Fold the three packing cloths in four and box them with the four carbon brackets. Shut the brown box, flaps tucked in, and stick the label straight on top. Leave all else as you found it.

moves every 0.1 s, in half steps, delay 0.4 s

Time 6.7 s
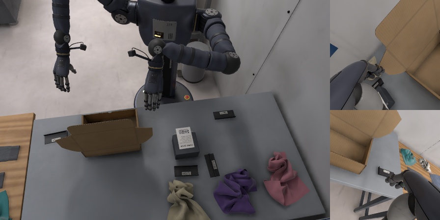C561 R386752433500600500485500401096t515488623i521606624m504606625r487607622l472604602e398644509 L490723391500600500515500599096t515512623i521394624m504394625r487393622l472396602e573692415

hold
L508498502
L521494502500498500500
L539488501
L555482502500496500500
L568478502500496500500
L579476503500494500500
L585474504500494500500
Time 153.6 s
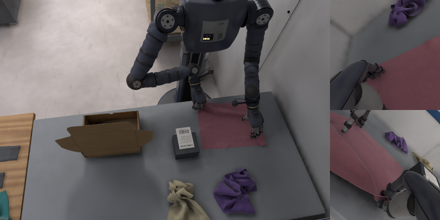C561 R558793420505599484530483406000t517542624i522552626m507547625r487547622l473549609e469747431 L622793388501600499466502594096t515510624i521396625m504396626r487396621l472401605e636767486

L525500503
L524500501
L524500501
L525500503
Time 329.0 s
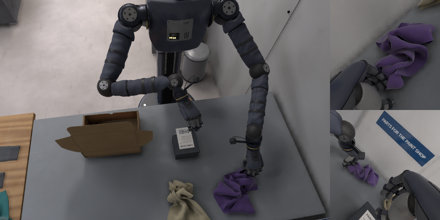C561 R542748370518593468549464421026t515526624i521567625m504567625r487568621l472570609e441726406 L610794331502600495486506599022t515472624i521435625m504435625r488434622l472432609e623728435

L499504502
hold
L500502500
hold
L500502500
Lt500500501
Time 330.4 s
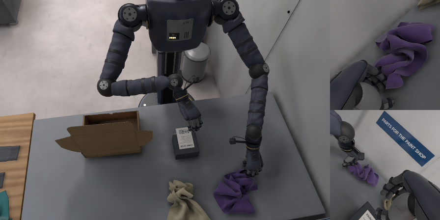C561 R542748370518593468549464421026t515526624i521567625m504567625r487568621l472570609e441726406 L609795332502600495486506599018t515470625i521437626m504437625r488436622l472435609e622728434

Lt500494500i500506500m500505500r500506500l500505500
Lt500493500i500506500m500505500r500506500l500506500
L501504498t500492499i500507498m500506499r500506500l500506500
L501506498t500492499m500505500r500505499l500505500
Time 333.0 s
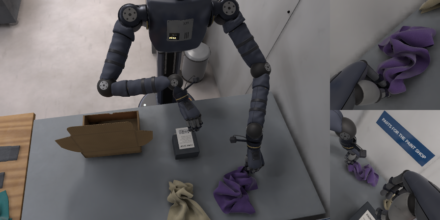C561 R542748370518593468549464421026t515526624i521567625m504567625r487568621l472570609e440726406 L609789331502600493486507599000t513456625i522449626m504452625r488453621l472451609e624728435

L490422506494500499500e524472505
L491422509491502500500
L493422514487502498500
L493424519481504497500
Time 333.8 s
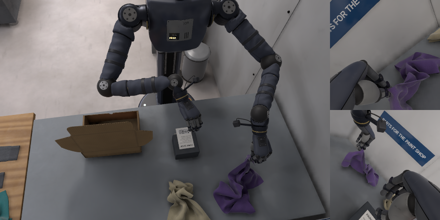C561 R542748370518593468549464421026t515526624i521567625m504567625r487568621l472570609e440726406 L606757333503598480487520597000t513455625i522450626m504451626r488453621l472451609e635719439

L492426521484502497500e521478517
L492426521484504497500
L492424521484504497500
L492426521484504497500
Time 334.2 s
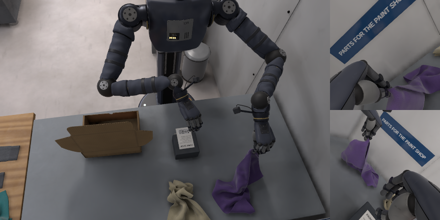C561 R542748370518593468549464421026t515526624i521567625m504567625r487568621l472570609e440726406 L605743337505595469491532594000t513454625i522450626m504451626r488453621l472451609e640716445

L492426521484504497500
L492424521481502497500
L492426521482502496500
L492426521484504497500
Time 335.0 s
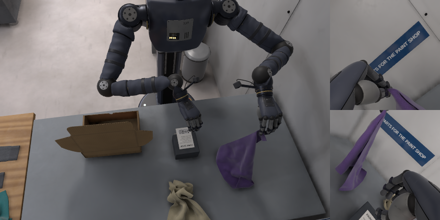C561 R542748370518593468549464421026t515526624i521567625m504567625r487568621l472570609e440726406 L601709345508583444497556583000t513454625i522450626m504451626r488453621l472451609e646709450

L491426522487502496500
L491426522487504496500
L493426523485504495500
L493428523485504495500
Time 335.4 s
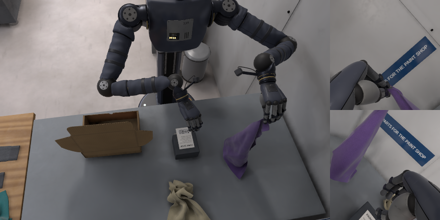C561 R542748370518593468549464421026t515526624i521567625m504567625r487568621l472570609e440726406 L600692349509576435501565576000t513454625i522450626m504451626r488453621l472451609e649704452

L492434521487504496500
L494442517488502497500e503476499
L494456513493502496500
R500500500 L497470510495502497500
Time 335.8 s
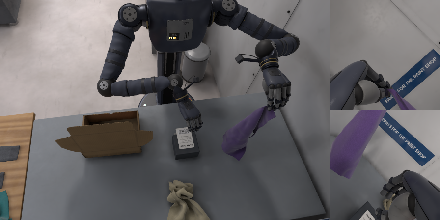C561 R542748370518593468549464421026t515526624i521567625m504567625r487568621l472570609e441726406 L598676354510568428505572569000t512454625i522450626m504451626r488453621l472451609e649700452

L499484506
hold
L500500500
hold
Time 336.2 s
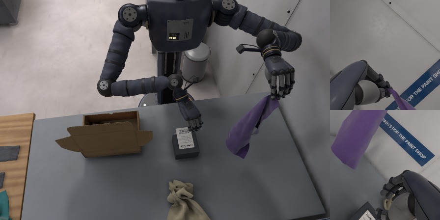C561 R542748370518593468549464421026t515526624i521567625m504567625r487568621l472570609e441726406 L597665357511563423509577564000t512454625i522450626m504451626r488453621l472451609e650696452

hold
hold
hold
L498500499
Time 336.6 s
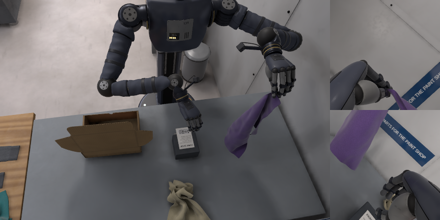C561 R542748370518593468549464421026t515526624i521567625m504567625r487568621l472570609e441726406 L597664358511562422509577563000t512454625i522450626m504451626r488453621l472451609e650695452

hold
hold
hold
hold
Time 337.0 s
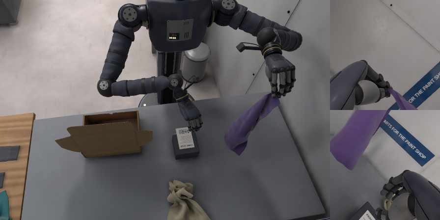C561 R542748370518593468549464421026t515526624i521567625m504567625r487568621l472570609e441726406 L597664358510562422509577563000t512454625i522450626m504451626r488453621l472451609e650695452

hold
hold
hold
hold
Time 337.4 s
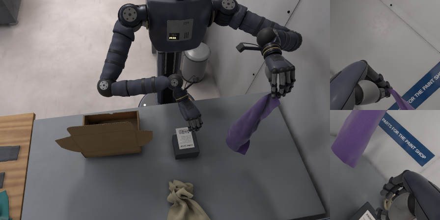C561 R542748370518593468549464421026t515526624i521567625m504567625r487568621l472570609e441726406 L597664357511562422509577563000t512454625i522450626m504451626r488453621l472451609e650695451

hold
L499500502
hold
hold
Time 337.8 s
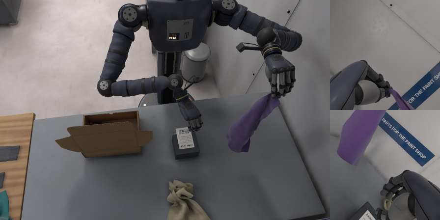C561 R542748370518593468549464421026t515526624i521567625m504567625r487568621l472570609e441726406 L597664357510562422509577563000t512454625i522450626m504451626r488453621l472451609e650695451

hold
hold
hold
hold
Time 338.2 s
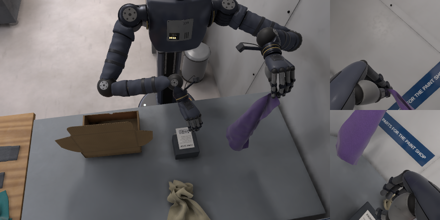C561 R542748370518593468549464421026t515526624i521567625m504567625r487568621l472570609e441726406 L597664358510562422509577563000t512454625i522450626m504451626r488453621l472451609e650695451

hold
hold
hold
hold
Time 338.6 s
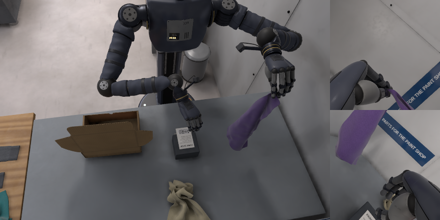C561 R542748370518593468549464421026t515526624i521567625m504567625r487568621l472570609e441726406 L597664358510562422509577563000t512454625i522450626m504451626r488453621l472451609e650695451

hold
hold
hold
hold
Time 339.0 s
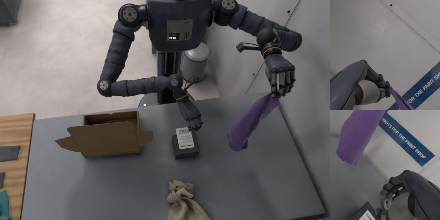C561 R542748370518593468549464421026t515526624i521567625m504567625r487568621l472570609e441726406 L597664358510562422509577563000t512454625i522450626m504451626r488453621l472451609e650695451

hold
R500500500502502496500 L499500497500504500500
R498500499505502494500 L495502496500508500500
R497498496510502489500 L495504493503512499500
R495498496513504486500 L494504490503516499500
R495498496517506484500 L494506486504522500500
R496498494518506482500 L490508484504524500500
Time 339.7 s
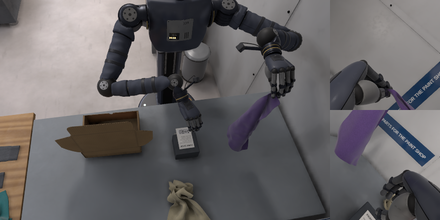C561 R542748370518593469549464420026t515526624i521567625m504567625r487568621l472570609e441726406 L596664357510562422510577563000t512454625i522450626m504451626r488453621l472451609e650695452

R496498494520506481500 L490508484505526498500
R496498494520506481500 L490506484505526498500
R495498493519508480500 L490506484504526500500
R495500493519508480500 L491506487504526500500
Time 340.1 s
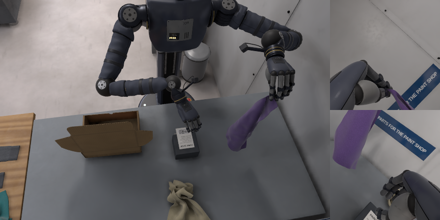C561 R541748369526594477543467416026t515526624i521567625m504567625r487568621l472570609e438727408 L595665355501564423517576563000t512454625i522450626m504451626r488453621l472451609e651695453

R495500496519506480500 L492506489504526500500
R495498496519506480500 L491506491504524500500
R496500494520506481500e487502509 L490508493504524500500
R498500495519506480500 L492508494504526500500
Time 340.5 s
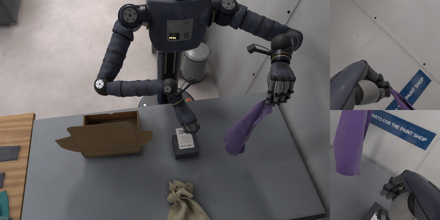C561 R541748368539591488534474410026t515526624i521567625m504567625r487568621l472570609e436729410 L592667352487567427530573561000t512454625i522450626m504451626r488453621l472451609e651694454

R498500495517506479500 L493506496504526500500
R497500496514504480500 L493506501504526497500t507465482m501510494
R495498496511504483500 L493506505504528497500
R497500496508504484500 L492506507504528497500
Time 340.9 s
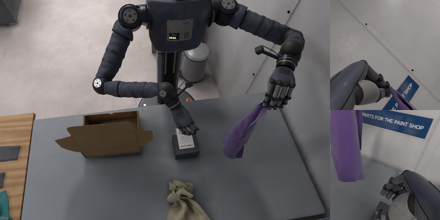C561 R541747368551586499527483405026t515526624i521567625m504567625r487568621l472570609e433730412 L590669350475569432541571557000t512454625i522450625m504451626r488453621l472451609e651694452

R500500496509502482500 L494506508504528495500
R500500496509502482500 L495508511504528495500
R500500496506502483500 L496506513504528497500
R499500497506504483500 L494506517504530497500
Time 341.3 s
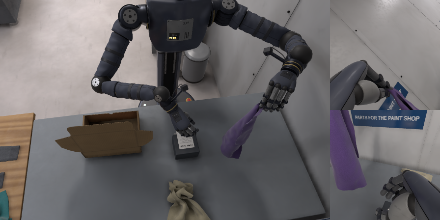C561 R541747367563577506522490403026t515526624i521567625m504567625r487568621l472570609e431732415 L588670350463572441553569550000t512454624i522450625m503451625r488453621l472451609e649695449

R499500497509504482500 L494504517504530497500
R499502497509502482500 L494506517504528495500e487494480
R500502496509502482500 L494506517504528495500e488492483
R500500496506504483500 L496506518504528495500
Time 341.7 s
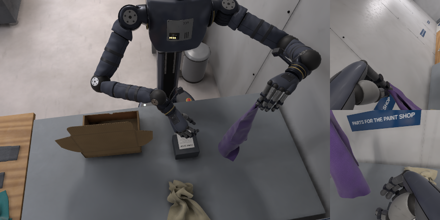C561 R541747366571569509519493402026t515526624i521567625m504567625r487568621l472570609e429735418 L586672352455574450563566541000t511453624i522451625m502451626r488453621l472451609e646697445

R501500498508504484500 L495506515504524497500
R501500498507502486500 L496504513502522496500
R501500498505500489500 L497502512502516496500
R500500500502500492500 L496502507503512499500
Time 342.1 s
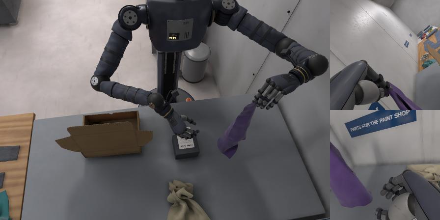C561 R541746365581558511516496401026t515526624i521567625m504567625r487568621l472570609e428737421 L585673357447577464573563527000t511452624i522451625m502451626r488453621l472451609e643697441

R500500500 L498502504
hold
hold
hold
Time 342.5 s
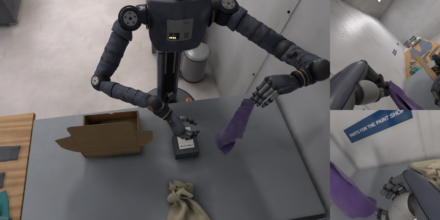C561 R542746365587548512515500401026t515526624i521567625m504567625r487568621l472570609e428739423 L584674360444578473578561516000t511452624i522451625m502450626r488453621l472451609e640696437

hold
hold
hold
hold
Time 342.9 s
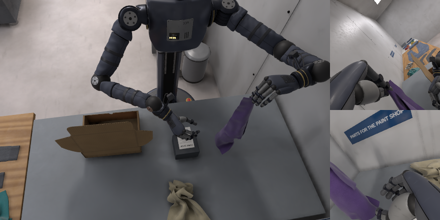C561 R542746365587547512514499401026t515526624i521567625m504567625r487568621l472570609e428739423 L584675361443578476578561514000t511451624i522451625m502450626r488453621l472451609e640696436

hold
hold
hold
hold
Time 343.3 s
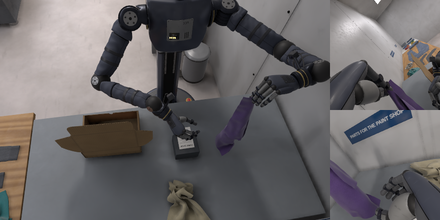C561 R542746365587547512514499401026t515526624i521567625m504567625r487568621l472570609e428739423 L584675361443579476578561514000t511451623i522451625m502450626r488453621l472451609e640696436

hold
hold
R502500501496498503500t500498500i500502500m500502500r500502500l500502500
R504498502491496505500t500495500i500505500m500505500r500505500l500505500
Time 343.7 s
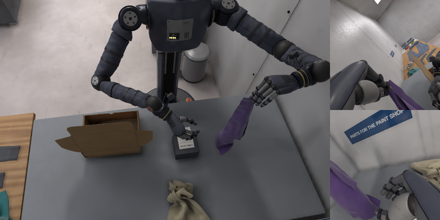C561 R542746365587547512514499401026t515526624i521567625m504567625r487568621l472570609e428739423 L584675361443579476578561514000t511451623i522451625m502450626r488453621l472451609e640696436

R505496503484494506500t500495500i500505500e497492492
R507496504477492506500
R510496503471490510500
R512496503468488511500
R513496504468488511500
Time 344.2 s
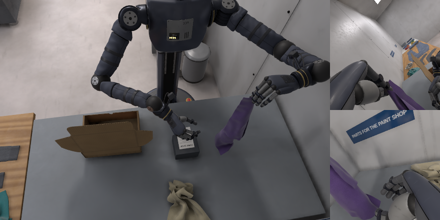C561 R542746365586549512516495401032t515524624i521570625m504571625r487571621l472573609e428739423 L584675361443579476578561514000t511451623i522451625m502450626r488453621l472451609e640696436

R512496503468488511500
R511496505465488512500
R511496505465488512500
R511496505468486511500
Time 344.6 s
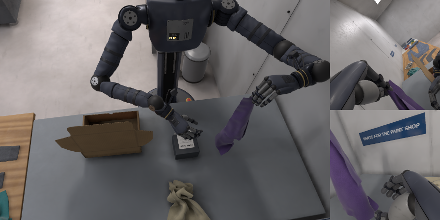C561 R544746365582558507525476406036t515521624i521572625m504572625r487573621l472575609e428738421 L584675361443579476578561514000t511451623i522451625m502450626r488453621l472451609e640696436

R512496503468486511500
R512498503468488511500
R513498506468488511500
R511498505465488512500
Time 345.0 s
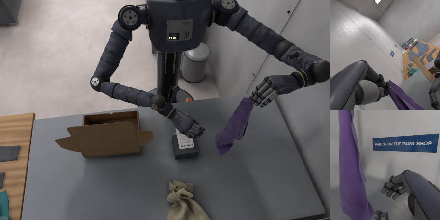C561 R547745366576565499536457417036t515521624i521572625m504572625r487573621l472575609e428736419 L584675361443579476578561514000t511451623i522451625m502450626r488453621l472451609e640696436

R511496505465488512500
R511498505468488511500
R511496505468488511500
R511498505468488511500
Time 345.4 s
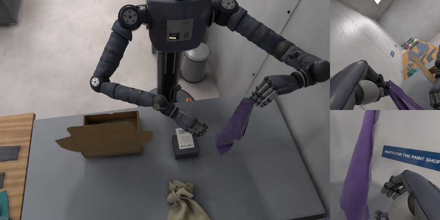C561 R549745366571570491546444431036t515521624i521572625m504572625r487573621l472575609e429734417 L584675361443579476578561514000t511451623i522451625m502450626r488453621l472451609e640696436

R511498505468486511500
R511498505468486511500
R511498505467488513500
R511498505465488512500
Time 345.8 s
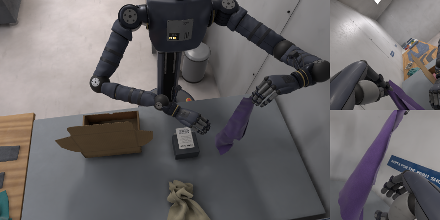C561 R551744367566572477558433454036t515521624i521572625m504572625r487573621l472575609e430731415 L584675361443579476578561514000t511451623i522451625m502450626r488453621l472451609e640696436

R511498505466488510500
R511500505468488511500
R511500505468488511500
R511498505467486513500
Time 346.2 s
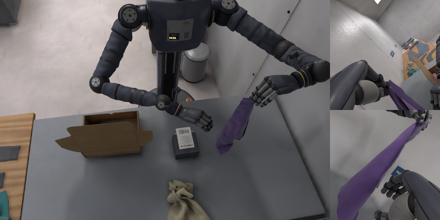C561 R553744367562571467566430474036t515521624i521572625m504572625r487573621l472575609e430728412 L584675361443579476578561514000t511451623i522451625m502450626r488453621l472451609e640696436

R511500505467486513500
R510498503468488511500
R511500505468488511500
R511500505468488511500
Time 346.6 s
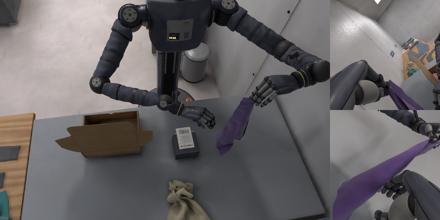C561 R556744368560566454574433501036t515521624i521572625m504572625r487573621l472575609e432725410 L584675361443579476578561514000t511451623i522451625m502450626r488453621l472451609e640696436

R511498505465488512500
R509500504465488512500
R509500504468486511500
R509500504468486511500
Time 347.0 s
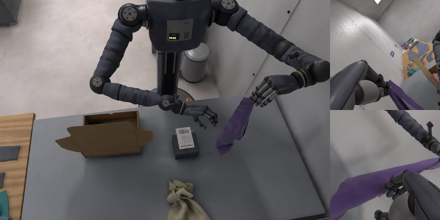C561 R558743369559559445579443523036t515521624i521572625m504572625r487573621l472575609e433721407 L584675361443579476578561514000t511451623i522451625m502450626r488453621l472451609e640696436

R509500504467488513500
R510500503467488513500
R512498503468488511500
R510500503468488511500
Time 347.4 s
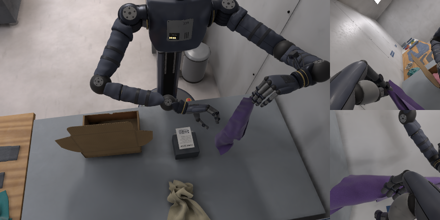C561 R560743369560550437580456541036t515521624i521572625m504572625r487573621l472575609e435718404 L584675361443579476578561514000t511451623i522451625m502450626r488453621l472451609e640696436

R509500504468488511500
R507500504471488510500
R507502504475490510500
R506500501480494508500
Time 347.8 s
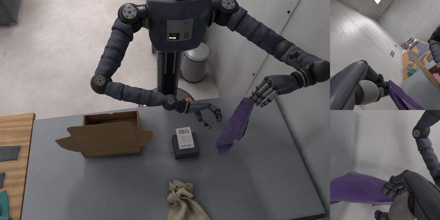C561 R562742370562538431578477558036t515521624i521572625m504572625r487573621l472575609e437714402 L584675361443579476578561514000t511451623i522451625m502450626r488453621l472451609e640696436

R504500502487496505500
hold
hold
hold
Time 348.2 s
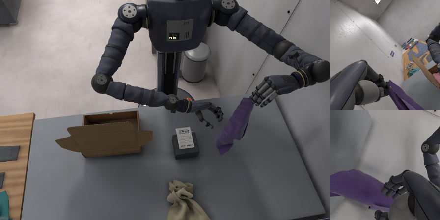C561 R564742370565529430575494566036t515521624i521572625m504572625r487573621l472575609e439710400 L584675361443579476578561514000t511451623i522451625m502450626r488453621l472451609e640696436

R502500496
R506500492
R509500487
R511500483
R513502482
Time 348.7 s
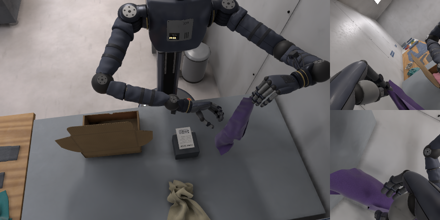C561 R565742370566526429573500568036t515521624i521572625m504572625r487573621l472575609e439709399 L584675361443579476578561514000t511451623i522451625m502450626r488453621l472451609e640696436

R515502478
R516502477
R516500477
R514500476
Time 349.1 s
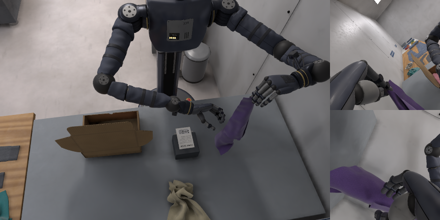C561 R566742368566526429573500568036t515521624i521572625m504572625r487573621l472575609e442709399 L584675361443579476578561514000t511451623i522451625m502450626r488453621l472451609e640696436

R514500476
R513500478
R513500482
R511500487
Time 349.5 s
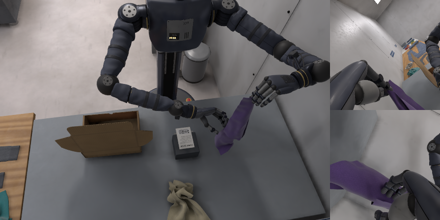C561 R569743363566526429573500568036t515521624i521572625m504572625r487573621l472575609e446709397 L584675361443579476578561514000t511451623i522451625m502450626r488453621l472451609e640696436

R505500489
hold
hold
hold
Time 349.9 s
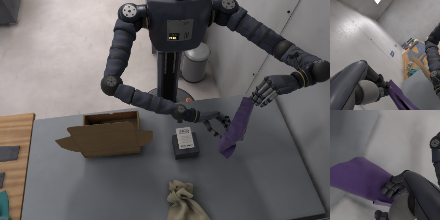C561 R573743358566526429573500568036t515521624i521572625m504572625r487573621l472575609e450709396 L584675361443579476578561514000t511451623i522451625m502450626r488453621l472451609e640696436

hold
hold
hold
hold
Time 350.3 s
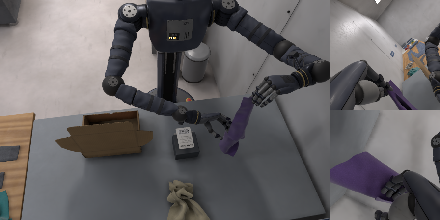C561 R573743357566526429573500568036t515521624i521572625m504572625r487573621l472575609e451709396 L584675361443579476578561514000t511451623i522451625m502450626r488453621l472451609e640696436

hold
hold
hold
hold
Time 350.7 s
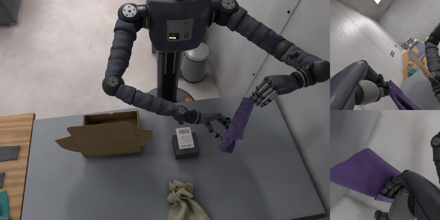C561 R573743357566526429573500568036t515521624i521572625m504572625r487573621l472575609e451709396 L584675361443579476578561514000t511451623i522451625m502450626r488453621l472451609e640696436

hold
hold
hold
hold
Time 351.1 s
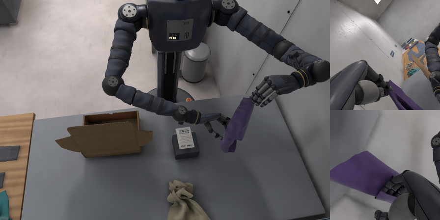C561 R573743357566526429573500568036t515521624i521572625m504572625r487573621l472575609e451709396 L584675361443579476578561514000t511451623i522451625m502450626r488453621l472451609e640696436

hold
hold
hold
hold
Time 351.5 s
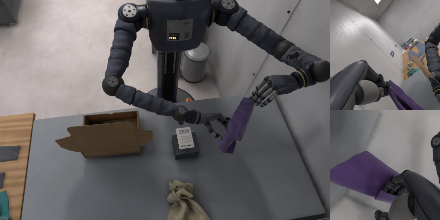C561 R573743357566526429573500568036t515521624i521572625m504572625r487573621l472575609e451709396 L584675361443579476578561514000t511451623i522451625m502450626r488453621l472451609e640696436

hold
hold
hold
hold
